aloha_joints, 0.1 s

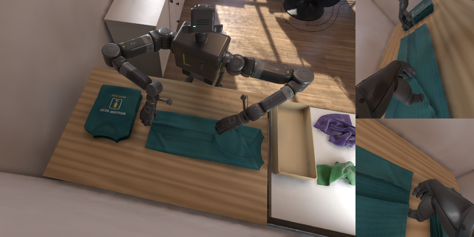R joints 108 35 -100 118 -119 80 -91, 487 -84 68, -5 0 -100, 100 -3 -5, 40, tips 15 19 124, 21 74 125, 4 74 125, -12 74 122, -28 77 109. L joints 72 101 -64 132 110 -53 -28, 334 313 75, 0 0 -100, -58 81 0, 60, tips 15 -9 124, 21 -84 125, 4 -85 125, -13 -85 122, -28 -87 109. Torso joints 191. Base. Camera 795 259 1070, -35 -19 -92, -46 89 -1
[1.255, 1.756, -1.124, 2.298, 1.913, -0.920, -0.493, 0.63, 0.015, -0.009, 0.124, 0.021, -0.084, 0.125, 0.004, -0.085, 0.125, -0.013, -0.085, 0.122, -0.028, -0.087, 0.109, 1.889, 0.605, -1.743, 2.054, -2.083, 1.396, -1.589, 0.42, 0.015, 0.019, 0.124, 0.021, 0.074, 0.125, 0.004, 0.074, 0.125, -0.012, 0.074, 0.122, -0.028, 0.077, 0.109, 0.191, 0.000, 0.000, 0.000]

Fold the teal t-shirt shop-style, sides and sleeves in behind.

[1.275, 1.644, -1.058, 2.270, 1.889, -1.003, -0.425, 0.63, 0.015, -0.009, 0.124, 0.021, -0.084, 0.125, 0.004, -0.085, 0.125, -0.013, -0.084, 0.122, -0.028, -0.087, 0.109, 1.915, 0.579, -1.730, 2.083, -2.065, 1.518, -1.438, 0.42, 0.015, 0.019, 0.124, 0.021, 0.074, 0.125, 0.004, 0.074, 0.125, -0.012, 0.075, 0.122, -0.028, 0.076, 0.109, 0.191, 0.000, 0.000, 0.000]
